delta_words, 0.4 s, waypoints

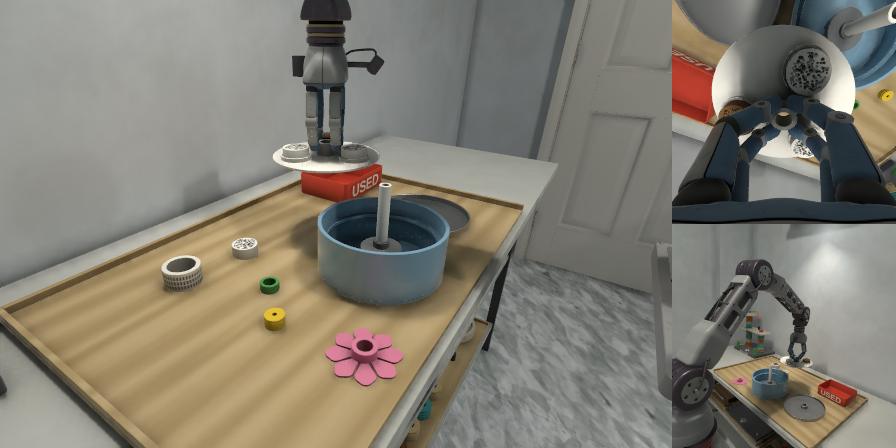R -14 174 677, 1 100 0, -10 0 -100, 3, tips 19 -9 146, 18 10 146, -18 12 147, -18 -12 147. Base. Camera 362, 1 44 90, 100 -1 0

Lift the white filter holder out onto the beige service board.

R left 30 down 60 away 50 tipaway 0 close 3t500504498i500493497m500492497r500507497 B500500500
